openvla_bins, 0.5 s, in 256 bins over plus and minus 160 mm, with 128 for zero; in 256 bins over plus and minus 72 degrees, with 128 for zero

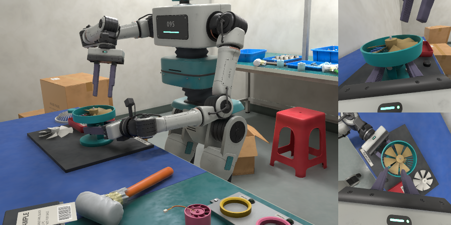R -246 -70 1338, -8 99 -6, -99 -8 8, 44. L -274 55 1321, -78 3 63, 60 -25 76, 59. Base. Camera 463, -5 -96 -27

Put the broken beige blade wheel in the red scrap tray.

109 148 91 113 156 130 88 128 128 128 128 128 128 98 128 128 128
